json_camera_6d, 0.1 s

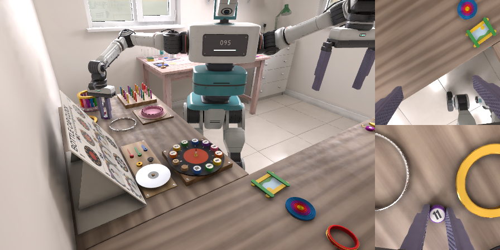R -433 -47 1146, -1 87 49, -98 -11 17, 29. L 474 -125 681, -1 87 49, -100 4 -9, 128. Base. Camera 537, 1 -87 -49
{"right": {"position": [-0.433, -0.047, 1.146], "rotation": [-0.205, 0.479, -0.853, -0.979, -0.111, 0.173], "gripper": 0.029}, "left": {"position": [0.474, -0.125, 0.681], "rotation": [0.098, 0.489, -0.867, -0.995, 0.043, -0.089], "gripper": 0.128}, "base": [0.000, 0.000, 0.000]}

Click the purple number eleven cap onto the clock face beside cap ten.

{"right": {"position": [-0.433, -0.055, 1.141], "rotation": [-0.214, 0.478, -0.852, -0.977, -0.115, 0.181], "gripper": 0.018}, "left": {"position": [0.474, -0.125, 0.681], "rotation": [0.098, 0.489, -0.867, -0.995, 0.043, -0.089], "gripper": 0.128}, "base": [0.000, 0.000, 0.000]}
